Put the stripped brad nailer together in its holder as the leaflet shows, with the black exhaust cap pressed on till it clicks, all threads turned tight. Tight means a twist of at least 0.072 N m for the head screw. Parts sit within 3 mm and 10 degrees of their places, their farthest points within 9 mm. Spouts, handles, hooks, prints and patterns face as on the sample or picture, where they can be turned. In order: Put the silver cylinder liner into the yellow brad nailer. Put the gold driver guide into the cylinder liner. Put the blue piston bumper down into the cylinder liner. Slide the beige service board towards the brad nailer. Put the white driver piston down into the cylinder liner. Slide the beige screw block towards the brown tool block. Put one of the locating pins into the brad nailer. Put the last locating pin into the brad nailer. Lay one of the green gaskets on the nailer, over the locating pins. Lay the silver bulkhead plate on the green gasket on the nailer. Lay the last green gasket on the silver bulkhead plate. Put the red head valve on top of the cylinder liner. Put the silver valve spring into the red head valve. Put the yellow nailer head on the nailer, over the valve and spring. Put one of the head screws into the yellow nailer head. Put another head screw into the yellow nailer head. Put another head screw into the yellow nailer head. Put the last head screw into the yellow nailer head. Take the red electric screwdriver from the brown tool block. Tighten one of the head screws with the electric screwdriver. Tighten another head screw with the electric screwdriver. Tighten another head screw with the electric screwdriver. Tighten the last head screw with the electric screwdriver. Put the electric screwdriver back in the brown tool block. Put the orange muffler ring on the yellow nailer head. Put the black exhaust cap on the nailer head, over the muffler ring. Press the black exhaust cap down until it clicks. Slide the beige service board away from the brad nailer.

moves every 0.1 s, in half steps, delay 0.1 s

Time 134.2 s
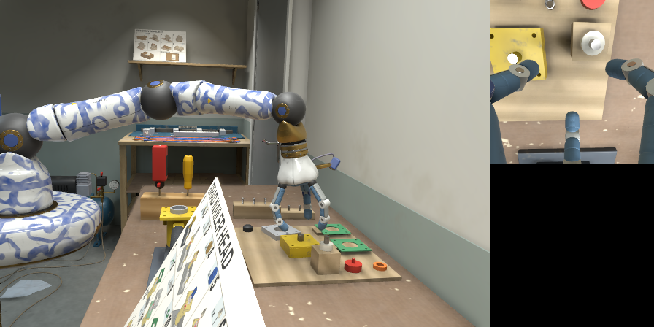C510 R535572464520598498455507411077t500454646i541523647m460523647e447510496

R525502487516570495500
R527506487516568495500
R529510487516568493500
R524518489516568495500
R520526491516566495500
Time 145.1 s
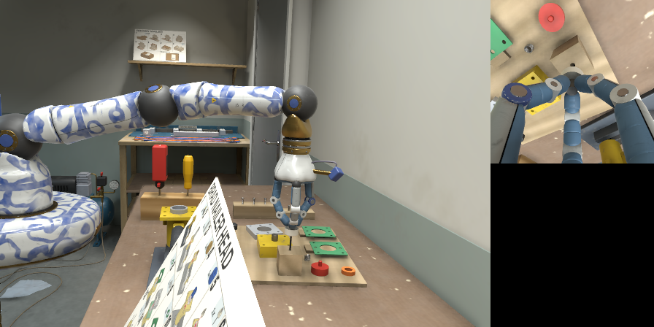C510 R526568457500600500412500453007t500489646i510506647m490506646e449511484

R490464502e498488508
R466458505e484462555
R438454512
R413454515
R401458514
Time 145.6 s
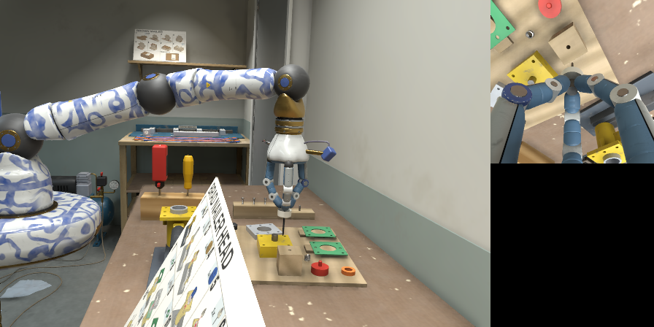C510 R519558458500600501412501453007t500489646i510506647m490506646e446503492

R397462516e441436584
R395464518e437442576
R395466516e434446564
R395468514e430448555
R393470516e426452549
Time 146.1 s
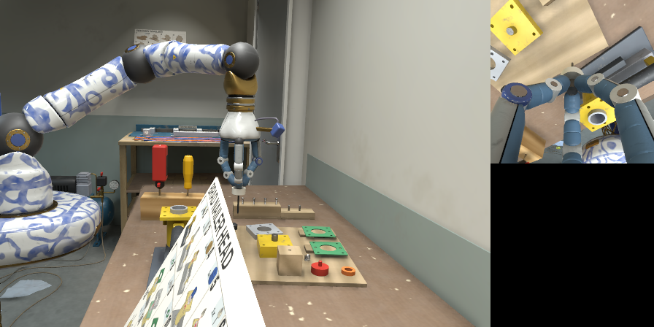C510 R493548462501600501412501453007t500489646i510506647m490506646e430485513

R395474518e424456545
R395488518500498502500e424462541
R401508514
R434542510
R472568505
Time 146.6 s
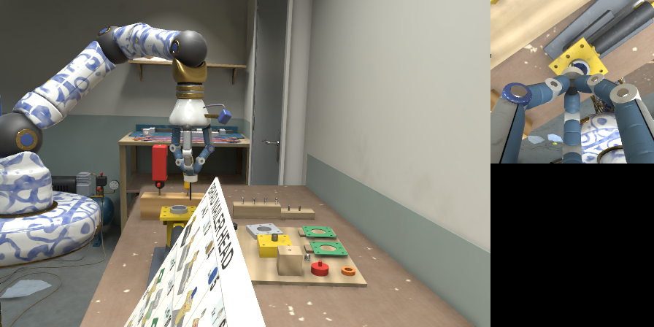C510 R467545467501600501412502452007t500489646i510506647m490506646e410474525

R494568502
R498550500
R498524500
hold
R500500500
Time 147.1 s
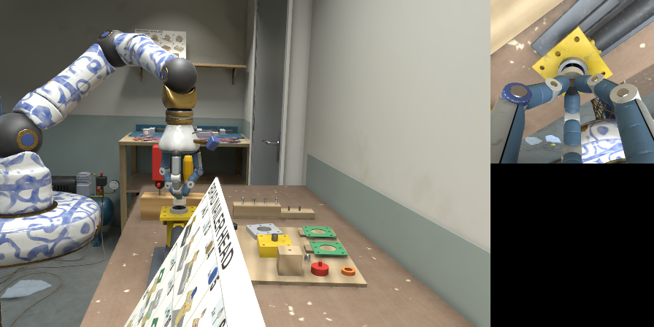C510 R463558468500600501412500452007t500489646i510506647m490506646e411477527

hold
hold
R498504500498500498500
R496510500498500496500
R496510500498500496500
R500506500
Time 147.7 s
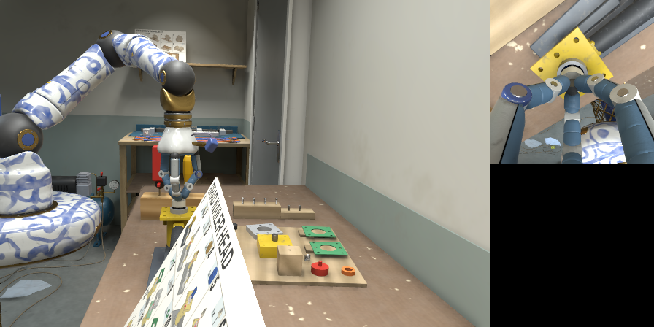C510 R462559468501600500412501452007t500489646i510506647m490506646e410477528

R500504500
R500504500
R498510500
R500514500i487491492m512492492
R500518500
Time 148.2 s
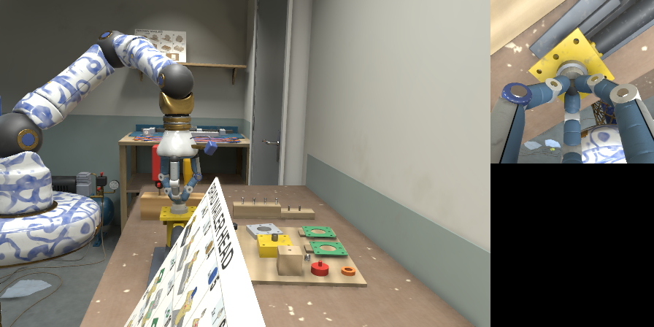C510 R462561468502600500412502452007t500489646i510506646m490505646e410477528

R500518500
R500516500
hold
hold
hold
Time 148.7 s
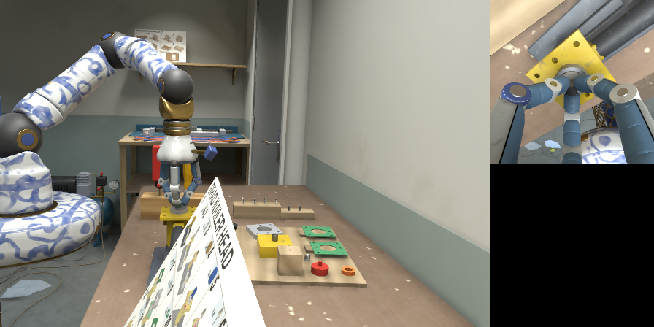C510 R462563468502600500412502452007t500488646i510505646m490505646e411478528

Rt500505497i493496496m506496497
Rt500501500i499500500m501500500
Rt500499500i501500500m499500500
Rt500498500i501501500m499501500
Rt500498500i502501500m498501500
Rt500497500i503501500m497501500
Rt500494500i507504500m493504500
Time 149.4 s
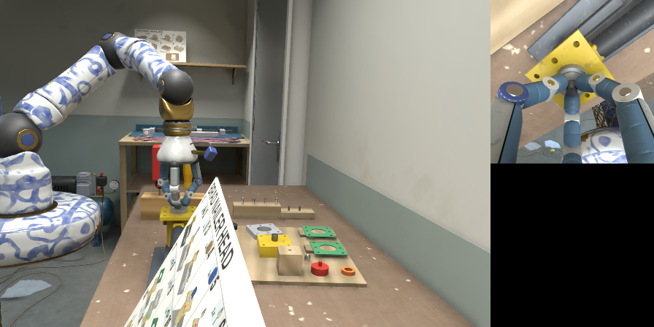C510 R462564468502600500412502452011t500486646i511506646m489506646e411478528

Rt500495500i508505501m492505501
Ri508505501m492505501
Ri506504501
R500494500i502502500m497502501
R500486500500500502500i499500500m499501501
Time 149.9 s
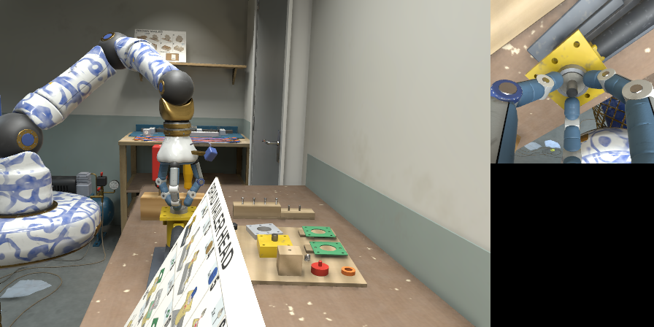C510 R462564468502600500412501452027t500480647i520511647m481511646e411478528

R500480500500500504500i498499500m502499500
R500478500e502502500
R500482500502500502500m502499500
R500490500500500502500i499499500
hold
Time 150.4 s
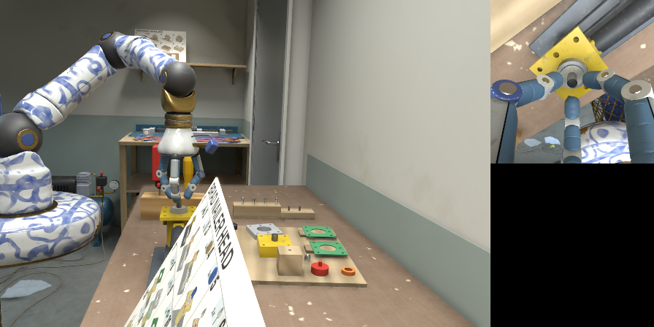C510 R462559468499600500412500452025t500480647i518511647m482510647e411478528

hold
hold
Rt500505500i496498500m504498500
hold
Rt500505500i496498500m504497500
Rt500505500i496497500m505497500
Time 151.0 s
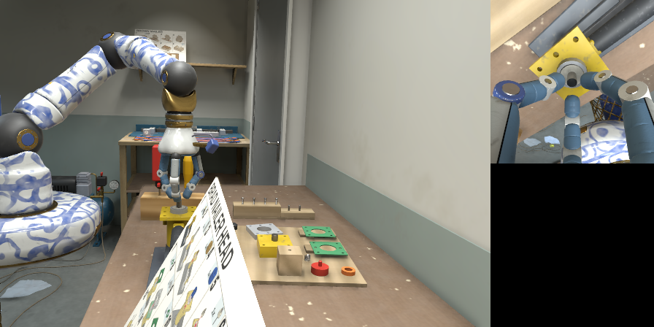C510 R462559468499600500412499452019t500484647i515509647m485509647e411478528

Rt500505500i496497500
Rt500505500i496497500m505497500
Rt500505500i495497500m505497500
Rt500505500i495498500m505497500
Rt500505500i495498500m505497500
